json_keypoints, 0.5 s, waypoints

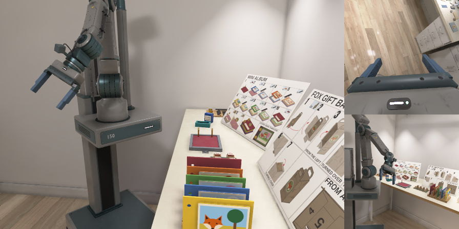R 232 -302 235, -3 -69 -73, -81 -41 42, 110. Base. Camera 1065 -459 370, -74 62 -26, 64 77 0
{"arm": {"points": [235.6, -219.7, 322.7, 285.0, -275.5, 208.3, 179.5, -328.6, 262.6]}, "base": [0.0, 0.0, 0.000]}

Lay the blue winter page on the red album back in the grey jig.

{"arm": {"points": [235.0, -219.6, 322.8, 284.4, -275.4, 208.5, 178.9, -328.5, 262.8]}, "base": [49.0, 6.2, 0.262]}
